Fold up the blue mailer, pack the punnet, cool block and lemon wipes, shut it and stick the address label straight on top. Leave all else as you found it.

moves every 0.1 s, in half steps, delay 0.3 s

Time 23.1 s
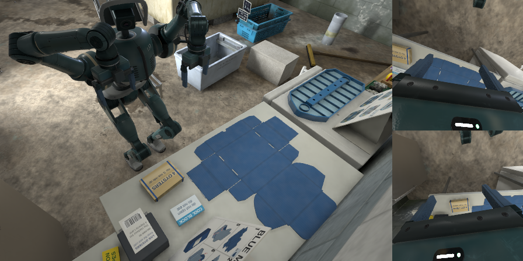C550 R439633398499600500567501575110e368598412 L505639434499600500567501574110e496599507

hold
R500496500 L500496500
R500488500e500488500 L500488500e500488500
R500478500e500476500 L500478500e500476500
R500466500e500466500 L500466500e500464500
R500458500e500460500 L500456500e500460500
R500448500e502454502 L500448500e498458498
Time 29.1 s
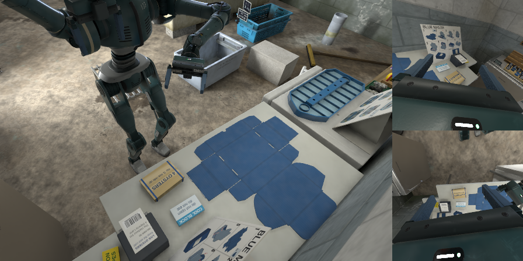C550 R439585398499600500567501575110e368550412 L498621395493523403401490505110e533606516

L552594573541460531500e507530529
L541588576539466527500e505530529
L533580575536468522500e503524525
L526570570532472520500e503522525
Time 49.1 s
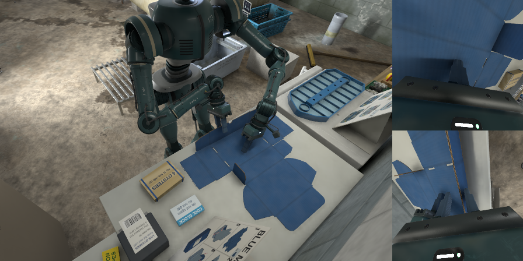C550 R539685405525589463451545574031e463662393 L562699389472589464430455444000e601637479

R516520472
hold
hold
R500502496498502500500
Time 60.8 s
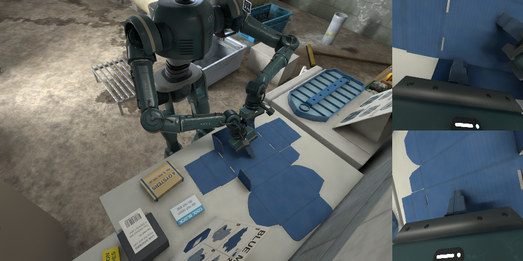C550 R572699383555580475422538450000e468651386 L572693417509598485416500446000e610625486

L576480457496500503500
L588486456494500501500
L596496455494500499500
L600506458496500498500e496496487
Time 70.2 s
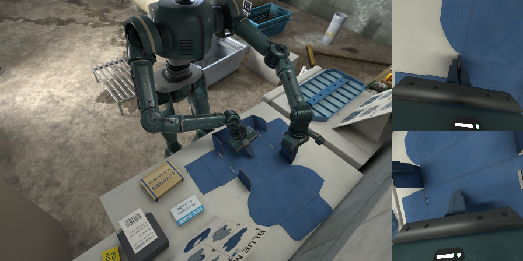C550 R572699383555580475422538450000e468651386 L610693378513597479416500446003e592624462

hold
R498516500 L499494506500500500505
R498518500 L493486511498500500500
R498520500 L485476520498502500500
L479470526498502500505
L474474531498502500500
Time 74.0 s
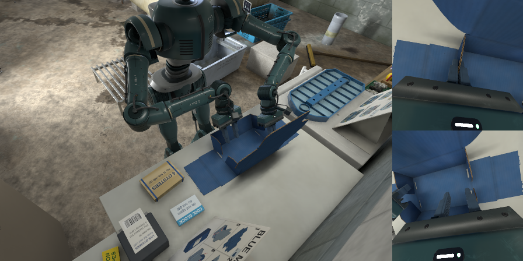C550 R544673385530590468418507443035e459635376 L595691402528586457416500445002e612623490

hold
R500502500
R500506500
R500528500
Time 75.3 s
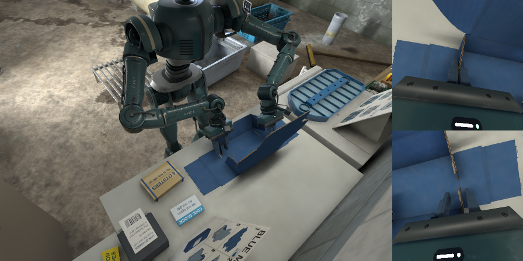C550 R538691382524590465417500444035e454641378 L595691402528586457416500445002e612623490

R512508483
R512510483
R512512483
R510514483
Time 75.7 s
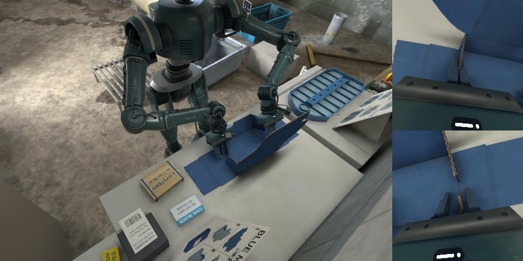C550 R540696379524590465417500444035e455642379 L595691402528586457416500445002e612623490

R510516483
R510518481
R510520481
R510520481
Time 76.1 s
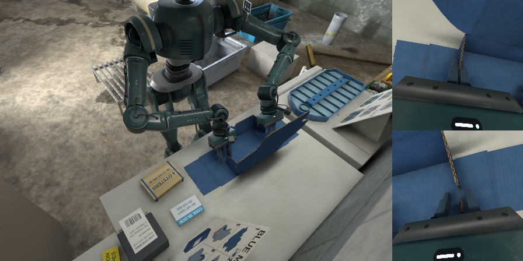C550 R542697376523591465417500444035e457642379 L595691402528586457416500445002e612623490

hold
hold
hold
R498516498496500498477 L498518502504502500500
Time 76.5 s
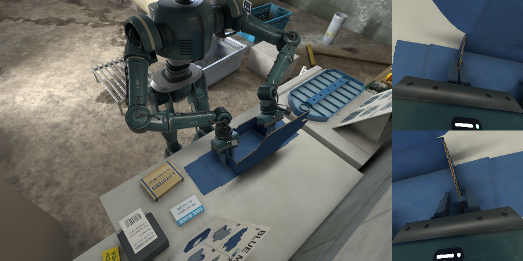C550 R545698373523591466417500444035e459642379 L595691402528586457416500445002e612623490

R498516498496500498465 L496520503500502498500
hold
hold
hold
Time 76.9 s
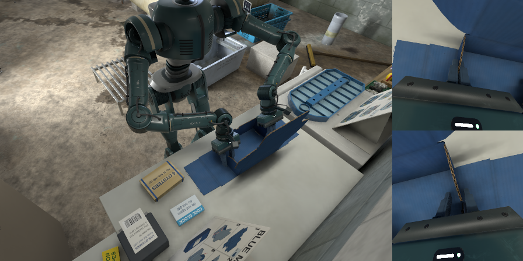C550 R545698372523591466417500444026e459642379 L595691402529585456416500445002e612623490

hold
hold
R498516498
hold
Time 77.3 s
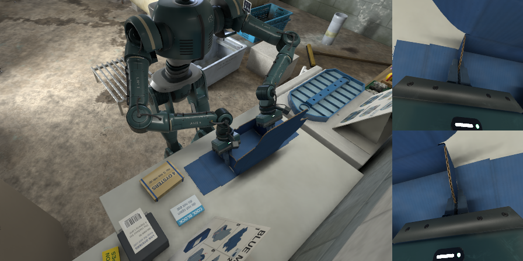C550 R545698372522591466416500445003e459642379 L595691402530584455416500445002e612624491

hold
L496518501506502503520
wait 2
L502502498
hold
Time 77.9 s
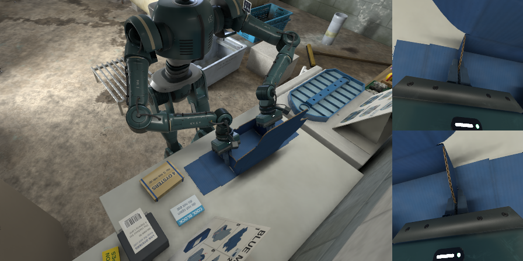C550 R545698372523591466416501445003e459642379 L595692402529584455416500445004e612624491

hold
R498516498496500500500 L495482507
R500514498498500500500 L483446526
R500514498500502500500 L481420544500500504508
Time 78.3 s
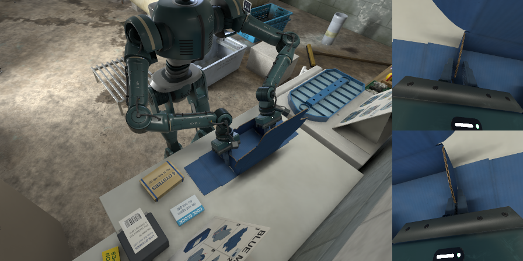C550 R545698372523591467417501445003e459642379 L595693402528585456416500446022e612624490

L495420554499498512500
L519430559495496522500
L538444565492494531500
L552452567489494537500
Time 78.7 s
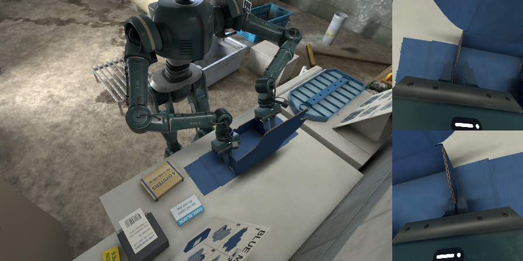C550 R545698372523591467416501445003e459642379 L592683408528585456416499446028e614620495

L556454567489494539500
R500514498500500498500 L557464559489492537500
R500514498505500491500 L555486547490490535500
R500514496510500483500 L554504539488490533500
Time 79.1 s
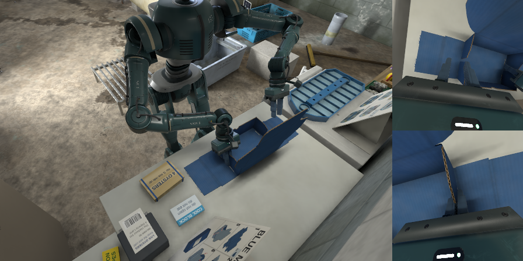C550 R545698372523591467416501445003e459642379 L599670421512587452420479443030e619614518

R500514496513500479500 L552510535488488533500
R500514498513500479500 L554508535486488533500
R500514498510500481500 L554508535486488533500
R500514498510500481500 L554508537488488533500
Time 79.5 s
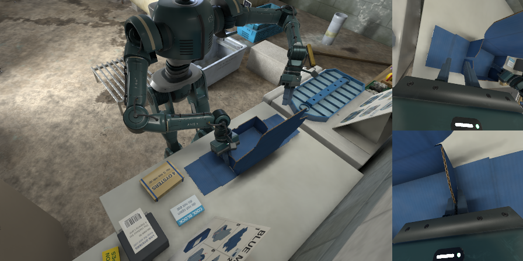C550 R545698372528591470416508446003e456642378 L610665432493583444433455442030e616613538

R500514498511500479500 L554506535488488533500
R500514498508500483500 L543504527489490525500
hold
L504502500
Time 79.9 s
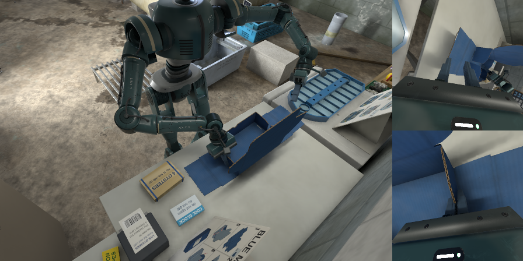C550 R544698372539589478418523447003e448643379 L622666440479573435452435442030e613614547

hold
hold
hold
hold
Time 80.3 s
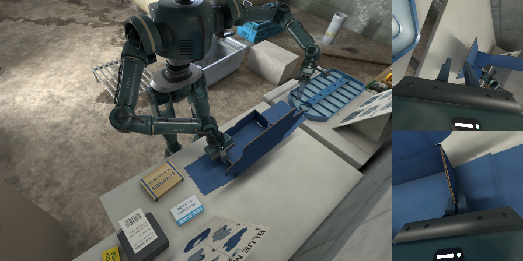C550 R544698372545588482420530448003e445643379 L627667444474567430462427444030e612614550

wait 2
L489530491495498509515
L476556483492498519500
L476560483491498521500
L480550485492498517500
L477544487492498513513e497540490
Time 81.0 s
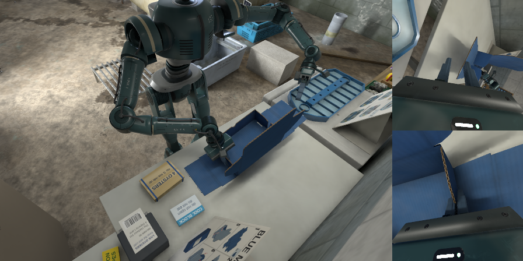C550 R544698371545588482420530448003e445643379 L626669443473566429464425444033e612615549

L468540480492500513500e493550491
L459536473492500513500e491552491
L456530468491500511500e489550489
L450528468493500511506e487552488
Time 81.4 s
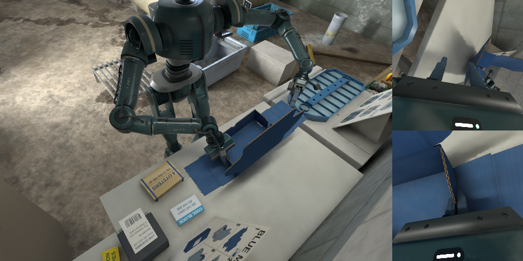C550 R544698371545588482420530448003e445643379 L621680440466557425475418449054e613622546

R507514505498500500500 L441512458492502513500e488550484
R509514507496500501500 L443494453492502513500e492540481
R502514502493502507500 L461480457490500513500e492532483
R502514502491502511500 L464484461490500513504e488536482
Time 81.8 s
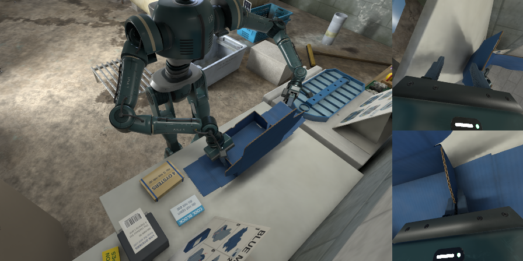C550 R544697371543588481420528447003e445642379 L614686435462548421484412455064e610633544

R501514504488502513500 L466494462490502513500e484542480
R501514504488500515500 L466504462493502511500e483546476
R503516504488500515500 L471508458495500507500e483544472
R501514504488500515500 L475508455497500506500e484540466
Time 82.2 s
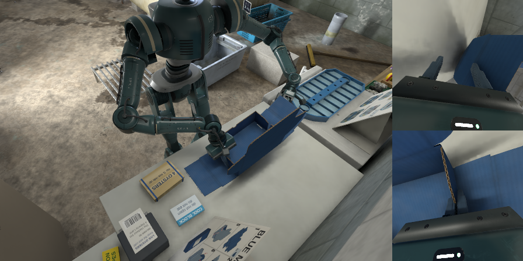C550 R544698371539589478419522446003e449642379 L603683426457538418493408461067e608641541

R501514504488498517500 L480506453e484536464
R502514502488498517500 L483506460e486530466
R500514502491498511500 L491504475
hold
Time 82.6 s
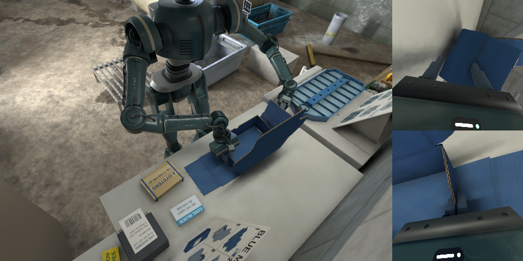C550 R545698371529591471416509446003e455642378 L597684418454531417499406466067e604650535

R498512500498500502500
L500502500
hold
L499500496500500498503
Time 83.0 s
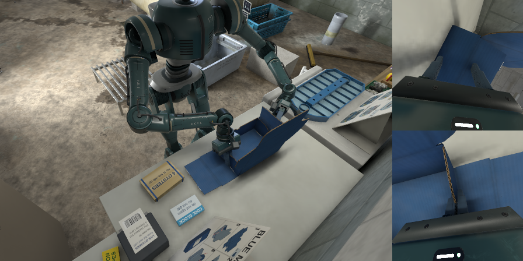C550 R545698372522592466416500445003e459642379 L595684412454531417499406466068e603654530

L496486479502500496500
L492472465507502491506
L488472462512502483500
L490482471517500476500
L493494479520500472500
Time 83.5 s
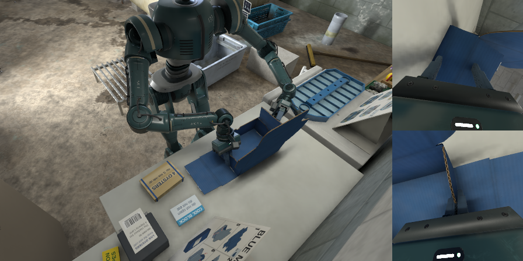C550 R545698372522592466416500445003e459642379 L594682410454533417497407465075e603654529

L494502483520500470495
L494508487520500468500e520460468
L496508487520502468500e516466466
L497512488516506468500e510476465
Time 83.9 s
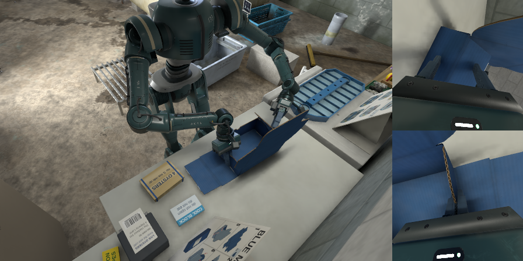C550 R545698372522592466416500445003e459642379 L592679404461550423481414453077e609646522

L498514484514510467500
L498514484514512467500
L498512486514510467487
L499514488514510467500
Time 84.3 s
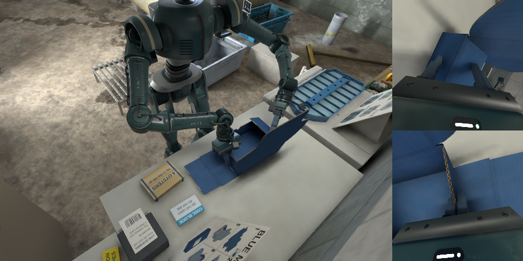C550 R545698372522592466416500446003e459642379 L591681402474567431460427444071e613639516

L501514488514512467500
L500512486514514469500
R500512502 L501514488514514469500
L503516490514512469500
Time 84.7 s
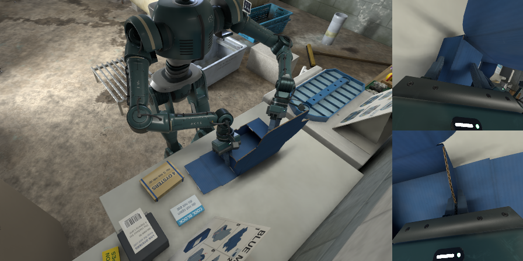C550 R545698372522592466416500446003e459642379 L591683400487579440440445442059e613636508

L505518493516512470493
L507522495518510468500
L508528499520506466488
L508534501522502468500
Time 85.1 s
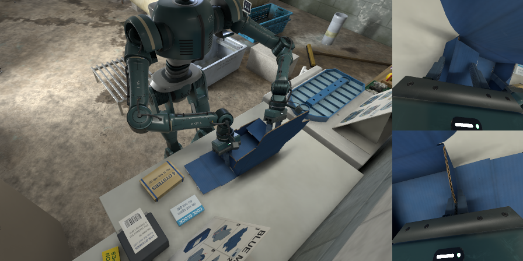C550 R545698372521592466416500446003e460642379 L592685398500586449424467444058e612634499

L506536503520500472463
L511524507514500482500
L513512512507500491500
L511506511505500495500
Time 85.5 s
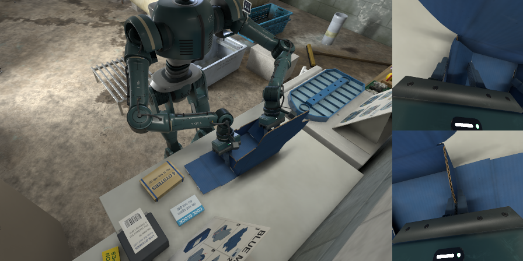C550 R545698372521592466416500446003e460642379 L593690398520590461417494444042e609633490

L511504511505500495490
L511504509507498495490
L509506505507498495491
L508504503504498497491
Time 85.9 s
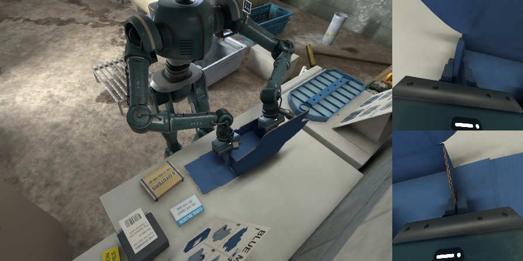C550 R545698372522592467416500446003e459642379 L595691400525590464417502445019e608632488

L506506503507498495492
L504506500507498495493
L502506500504498497495
L500506500504498497495
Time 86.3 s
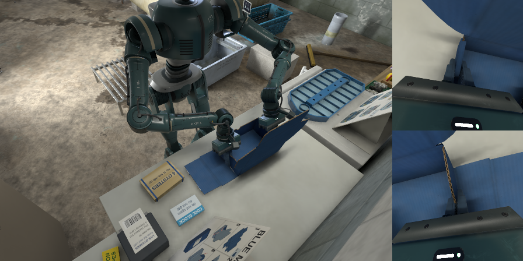C550 R545698372522592466416500446003e460642379 L596692400525590465417502445011e609632489

L502506500504498497495
hold
L502514500
L502522500504498497500
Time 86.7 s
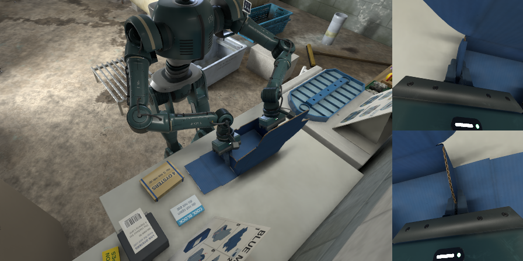C550 R545698372522592466416500446003e459642379 L596692401526590465417502445009e609632489

L500530500
L502536500502498496500
L502544500
L502552500502498496500
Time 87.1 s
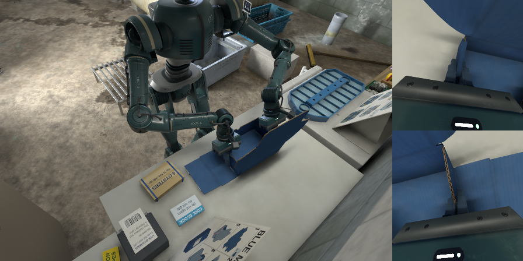C550 R545698372522592466416500446003e460642379 L596692401525590465417502445009e609632490

L502560500502498498500
L500564500504500499510
L500560502506500499503
hold
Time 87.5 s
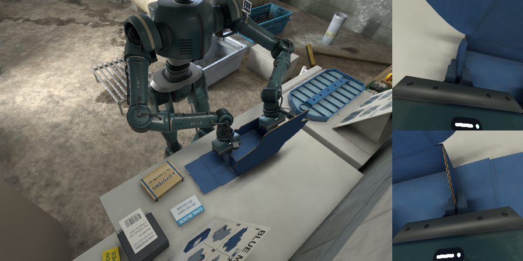C550 R545698372522592466416500446003e460642379 L596692400525589463417500444010e609633490

L504534497
L504534497
L507534495
hold
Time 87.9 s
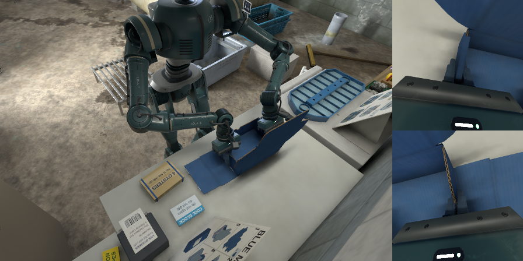C550 R545698372522592467416500446003e460642379 L596696401524591466416502445013e608634489

L507532495495498495500
hold
hold
L507534493
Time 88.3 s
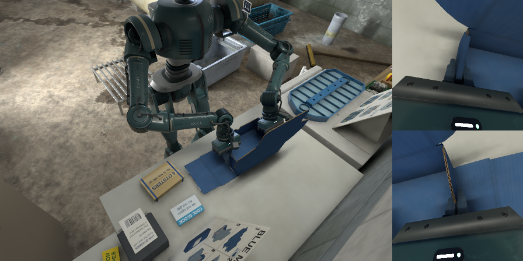C550 R545698372522592467416500446003e460642379 L595697401523592467416502445013e608634489

L507536493
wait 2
L505528495493498495500
R500512500496498501519 L502522496492498497500
L500516496
R498506502 L500510498492498497487
R490476513 L500510498
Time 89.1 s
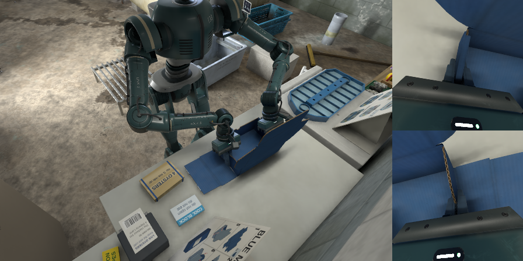C550 R545698372522592467416500446003e460642379 L595697401523592468416502445013e608634489

R483442526
R482416532 L498512498
R478416530500500498508 L498516498
R466424512507502493500
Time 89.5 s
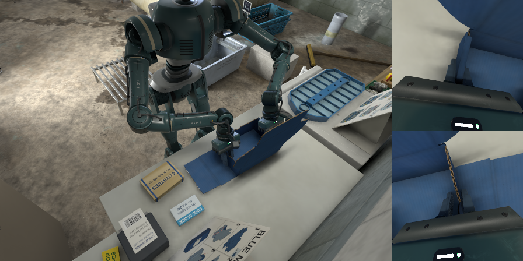C550 R544696373521592466417499445022e459641378 L595696401522592467417500445009e608634490

R452434494512504485500
R440446477515506478500 L500516498
R436458466518506472500
R432464459520506470500
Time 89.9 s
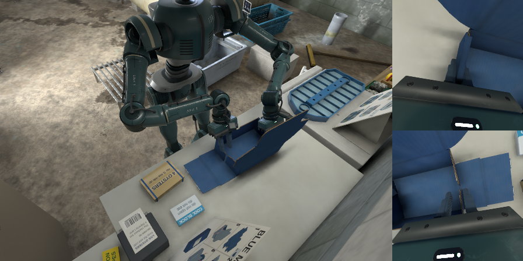C550 R539679379524591467416502445030e454635376 L595696401522592467416500445009e608634489

R434466460520506470500 L500516498494498497500
R444476465517508474500 L500516500490498503500
R455490470517508480500 L502516500487498510500
R461498473518508482500 L502516500482498514500
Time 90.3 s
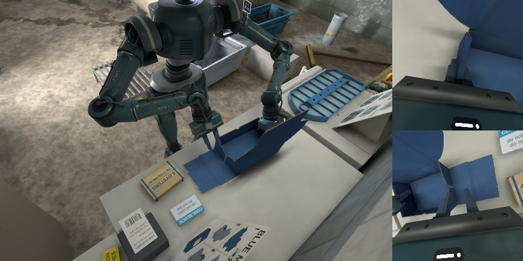C550 R525668372540589476417524450030e430630377 L595696401522592467416500445009e608634490

R461496471518508482500 L502516500482498514500
R461496471518510482500 L500516500482498514500
R461496471518510482500 L500516500482498514500
R459496473516508482500 L500516500482496514500
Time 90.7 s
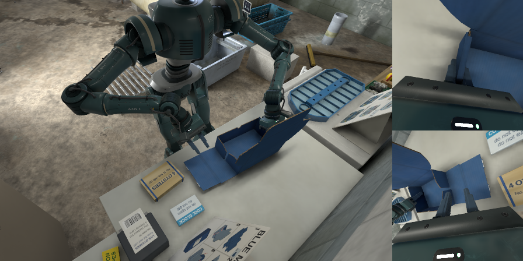C550 R514665366553583485420544460030e411623383 L595696401515591462417491445009e610635493

R459494473516508482500 L500516500482496514500
R459494471516510482500 L500516500482496514500
R463496473516508484500 L500516500484496512500
R478498483511504489500 L500516498487496506500
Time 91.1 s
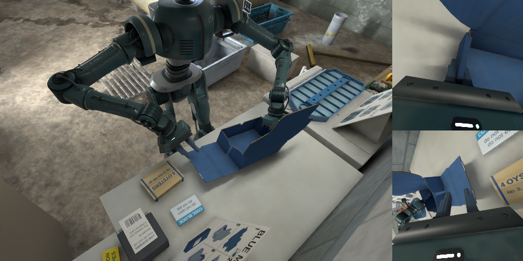C550 R506663360563577491425559471030e400617390 L596696401504589455419477447009e611636498

R493500493504502497500
hold
hold
hold
